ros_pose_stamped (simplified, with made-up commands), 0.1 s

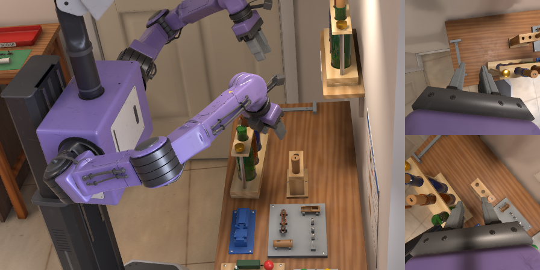R 504 81 207, 18 41 -90, 91 -41 0, 41. L 426 403 253, 41 -9 -91, -21 -98 0, 34. Base. Camera 794 -1325 1288, -26 76 -60, 96 23 -13
right_pose: {position: {x: 0.5040, y: 0.0811, z: 0.2068}, orientation: {x: -0.818, y: -0.529, z: -0.191, w: 0.125}}
right_gripper: {position: 0.0412}
left_pose: {position: {x: 0.4258, y: 0.4034, z: 0.2526}, orientation: {x: 0.971, y: -0.103, z: 0.215, w: 0.023}}
left_gripper: {position: 0.0341}
base: {forward: 0.0000, left: 0.0000, turn_left: 0.000}

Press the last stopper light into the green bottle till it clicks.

right_pose: {position: {x: 0.5424, y: 0.0517, z: 0.1756}, orientation: {x: -0.812, y: -0.536, z: -0.194, w: 0.126}}
left_pose: {position: {x: 0.4259, y: 0.4035, z: 0.2523}, orientation: {x: 0.971, y: -0.103, z: 0.214, w: 0.023}}
